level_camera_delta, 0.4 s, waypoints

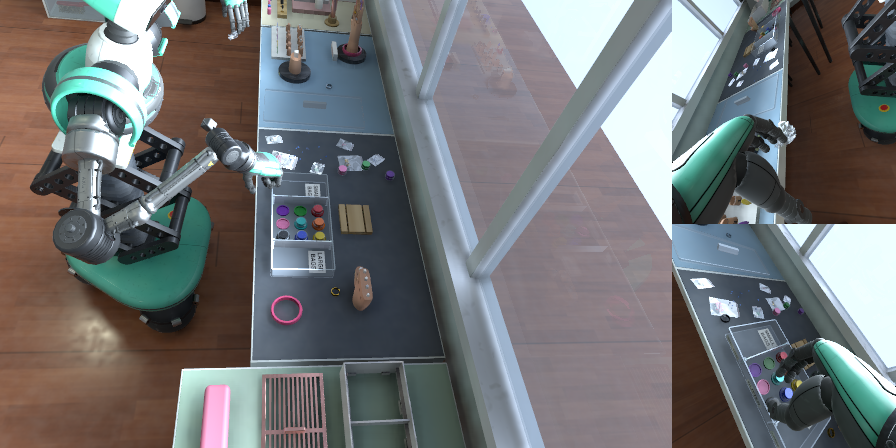R -61 897 812, 0 100 0, 79 0 61, 30, tips 16 24 124, 23 69 125, 6 70 125, -10 40 66, -21 39 60. L -248 941 1620, 0 100 1, -47 -1 88, 92, tips 15 12 123, 21 -90 126, 4 -99 126, -13 -91 122, -31 -95 107. Base. Camera 1827, 11 78 62, 99 -14 0

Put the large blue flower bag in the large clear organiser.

R501501500500500500501t500499500i500501500m501500500r500500500l501500500 L560490420499499500501t500500500i500499500m500501500r500500500l500500500 B500500500
